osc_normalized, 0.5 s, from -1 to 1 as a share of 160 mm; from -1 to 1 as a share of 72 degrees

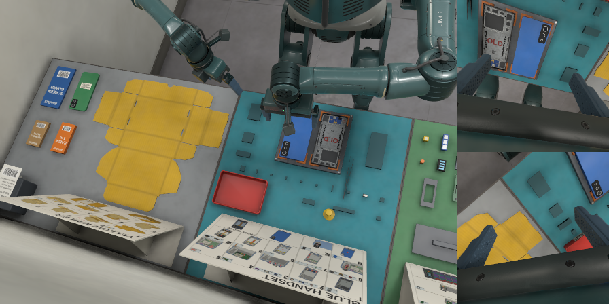R 320 -258 186, -1 24 -97, 43 88 22, 110. L 414 -43 208, 0 0 -100, 0 -100 0, 110. Base. Camera 830 98 1178, -28 -27 -92, -24 95 -20

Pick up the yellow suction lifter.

[-0.034, 0.307, -0.231, 0.136, 0.087, -0.192, -1.00, 0.000, 0.000, 0.000, 0.000, 0.000, 0.000, -1.00, 0.000, 0.000, 0.000]
